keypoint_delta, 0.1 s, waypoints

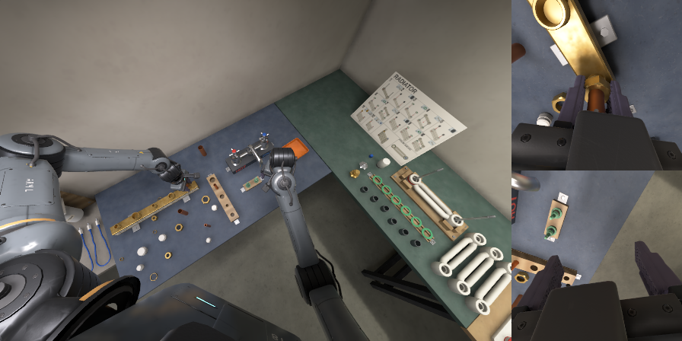R 83 713 237, 0 100 0, 93 0 -37, 94. L -348 868 254, 0 100 0, 8 0 100, 31. Base. Head 22 69. Camera 944, 0 93 36, 100 0 0

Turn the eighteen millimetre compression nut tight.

R499500500 L499500500500499510501499489 B500500500 E505499
